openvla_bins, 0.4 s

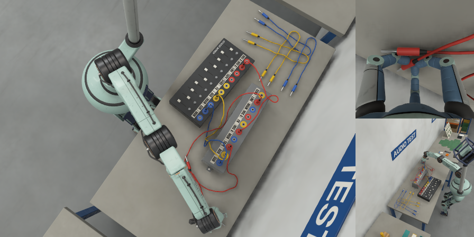R 175 457 1224, 24 28 93, 34 -92 19, 7, tips 0 -19 132, 7 5 131, -5 4 132. Base. Camera 2143, 0 -21 -98

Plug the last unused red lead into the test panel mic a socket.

128 128 128 128 128 128 6 128 129 127 125 127 125 130 127 126 128 128 128
